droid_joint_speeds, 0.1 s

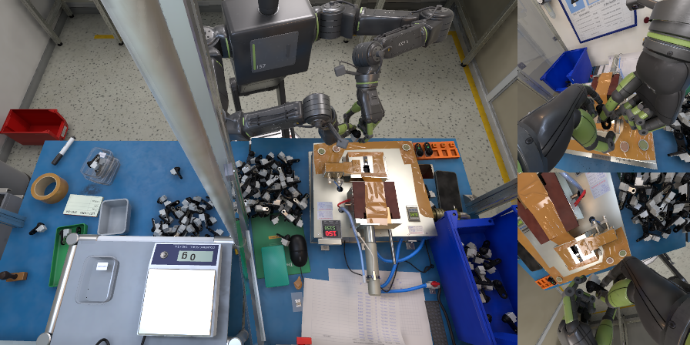R joints 87 6 -63 81 96 -89 152, 446 152 247, -20 90 -38, 9 -37 -92, 0, tips 15 38 125, 16 55 126, 7 44 64, -10 42 57, -22 41 52. L joints 109 58 -88 130 68 -78 92, 453 161 240, 16 -28 -95, -97 -21 -10, 40, tips 15 -9 117, 15 -84 117, 6 -43 74, -10 -40 66, -22 -39 59. Torso joints 446. Base. Camera 858 -214 1014, -41 7 -91, 24 97 -3

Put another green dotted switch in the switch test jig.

[0.00, 0.01, 0.00, 0.00, 0.00, 0.00, 0.00, 1.00, 0.000, 0.000, 0.000, 0.000, 0.000, 0.000, 0.000, 0.000, 0.000, 0.000, 0.000, 0.000, 0.000, 0.000, 0.000, -0.01, -0.01, -0.01, -0.03, -0.02, 0.02, -0.02, 0.59, 0.000, 0.000, 0.000, 0.000, 0.000, 0.000, 0.000, 0.000, 0.000, 0.000, 0.000, 0.000, 0.000, 0.000, 0.000, 0.000, 0.000, 0.000, 0.00]
